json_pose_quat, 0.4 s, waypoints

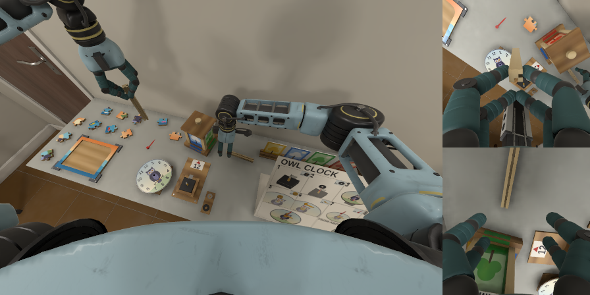R 450 -21 109, 0 0 -100, -99 15 0, 75, tips 18 -45 131, 19 45 131, -19 45 131, -19 -45 131. L 477 276 376, 0 -1 -100, 41 -91 0, 10, tips 19 13 131, 19 -14 131, -19 -6 128, -19 6 128. Base. Head 0 60. Camera 121 1 669, 50 0 -87, 0 -100 0
{"right": {"position": [0.450, -0.021, 0.109], "rotation": [0.001, 0.652, -0.758, 0.000], "gripper": 0.075, "thumb": [0.018, -0.045, 0.131], "index": [0.019, 0.045, 0.131], "middle": [-0.019, 0.045, 0.131], "ring": [-0.019, -0.045, 0.131]}, "left": {"position": [0.477, 0.276, 0.376], "rotation": [0.002, 0.977, 0.212, -0.001], "gripper": 0.010, "thumb": [0.019, 0.013, 0.131], "index": [0.019, -0.014, 0.131], "middle": [-0.019, -0.006, 0.128], "ring": [-0.019, 0.006, 0.128]}, "base": [0.000, 0.000, 0.000], "head": [-0.001, 1.049]}

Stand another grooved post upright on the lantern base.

{"right": {"position": [0.447, -0.024, 0.016], "rotation": [0.001, 0.649, -0.761, 0.000], "thumb": [0.018, -0.046, 0.131], "index": [0.019, 0.046, 0.131]}, "left": {"position": [0.476, 0.276, 0.376], "rotation": [0.001, 0.977, 0.212, -0.001], "gripper": 0.000, "thumb": [0.019, 0.002, 0.127], "index": [0.019, 0.003, 0.124], "middle": [-0.019, 0.001, 0.125], "ring": [-0.019, -0.001, 0.124]}}
